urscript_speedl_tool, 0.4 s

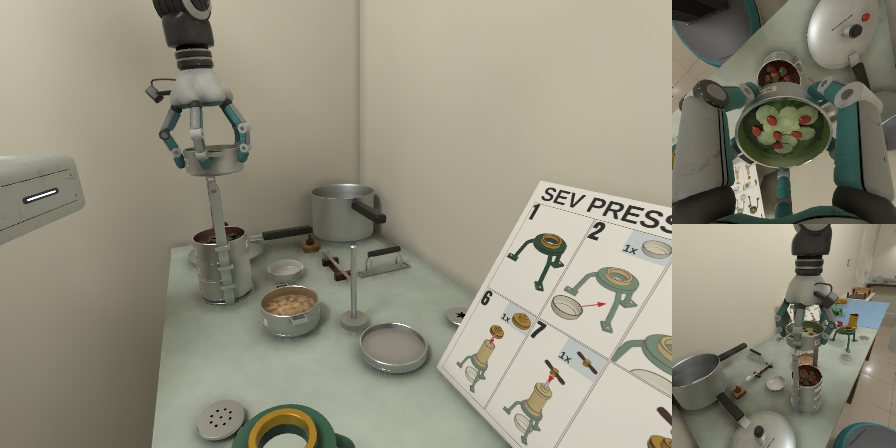R -230 89 664, 7 100 1, 92 -7 38, 97, tips 0 -58 147, 54 -18 147, 33 45 146, -33 45 147, -53 -18 146. Base. Camera 373, -1 33 95, 100 2 0

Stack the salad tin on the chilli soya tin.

speedl(in_tool([0.002, -0.027, 0.084, 0.01, -0.05, -0.03]), a=5)
rq_move(123)
set_thumb([0.000, 0.000, 0.000])
set_index([0.000, 0.000, 0.000])
set_middle([0.000, 0.000, 0.000])
set_ring([0.000, 0.000, 0.000])
set_little([0.000, 0.000, 0.000])
set_base([0.000, 0.000, 0.000])
